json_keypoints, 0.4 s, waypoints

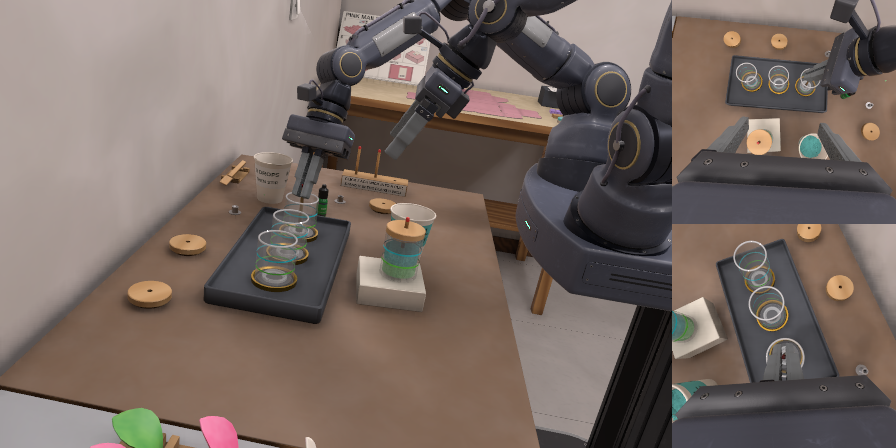R 577 135 101, 12 46 -88, 97 -26 0, 5. L 430 201 230, 48 0 -88, 0 -100 0, 100. Base. Camera 420 1112 462, 9 -92 -39, -98 -14 12
{"right": {"points": [561.9, 80.0, 206.8, 564.3, 138.8, 101.4, 588.8, 132.2, 101.4]}, "left": {"points": [372.9, 201.3, 335.9, 429.9, 141.2, 230.4, 430.5, 261.1, 230.5]}, "base": [0.0, 0.0, 0.000]}

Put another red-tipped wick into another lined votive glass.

{"right": {"points": [561.8, 78.3, 207.9, 559.1, 138.3, 102.4, 593.7, 129.0, 102.4]}, "left": {"points": [373.0, 201.2, 335.8, 429.9, 141.1, 230.3, 430.5, 261.0, 230.4]}}
